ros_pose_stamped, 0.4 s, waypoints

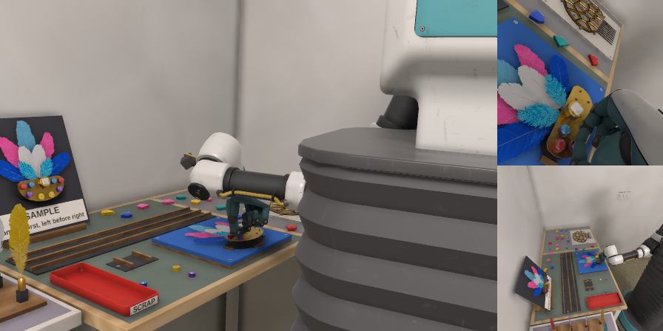R 417 -321 42, 0 0 -100, -16 -99 0, 0, tips 17 40 106, 20 51 107, 7 44 69, -10 41 61, -22 40 56. Base. Camera -46 621 391, 43 -89 -18, -90 -44 4
pose: {position: {x: 0.4173, y: -0.3214, z: 0.0420}, orientation: {x: 0.997, y: -0.082, z: -0.001, w: 0.002}}
gripper: {position: 0.0000}
thumb: {thumb_x: 0.0174, thumb_y: 0.0397, thumb_z: 0.1062}
index: {index_x: 0.0197, index_y: 0.0505, index_z: 0.1075}
middle: {middle_x: 0.0066, middle_y: 0.0436, middle_z: 0.0687}
ring: {ring_x: -0.0097, ring_y: 0.0411, ring_z: 0.0612}
little: {little_x: -0.0216, little_y: 0.0405, little_z: 0.0556}
base: {forward: 0.0000, left: 0.0000, turn_left: 0.000}

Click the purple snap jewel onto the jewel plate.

pose: {position: {x: 0.4149, y: -0.3194, z: 0.0276}, orientation: {x: 0.997, y: -0.082, z: -0.002, w: 0.002}}
gripper: {position: 0.0005}
thumb: {thumb_x: 0.0183, thumb_y: 0.0457, thumb_z: 0.1026}
index: {index_x: 0.0206, index_y: 0.0446, index_z: 0.1039}
middle: {middle_x: 0.0066, middle_y: 0.0441, middle_z: 0.0661}
ring: {ring_x: -0.0097, ring_y: 0.0416, ring_z: 0.0583}
little: {little_x: -0.0210, little_y: 0.0405, little_z: 0.0540}
base: {forward: 0.0001, left: -0.0001, turn_left: 0.000}
